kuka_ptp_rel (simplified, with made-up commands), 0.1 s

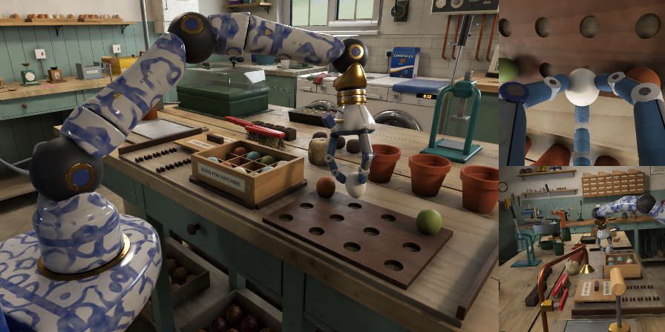R joints 15 49 -49 69 15 76 -98, 416 -416 87, -28 -19 -94, 70 63 -33, 33, tips 0 -24 147, 21 12 146, -21 13 147. Torso joints 484. Base. Camera -300 -538 386, 83 43 -36, 46 -89 -2

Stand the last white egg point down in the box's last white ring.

PTP_REL {A1 1.39, A2 -1.34, A3 1.02, A4 0.85, A5 1.38, A6 -0.42, A7 -1.43}
GRIP(17.9)
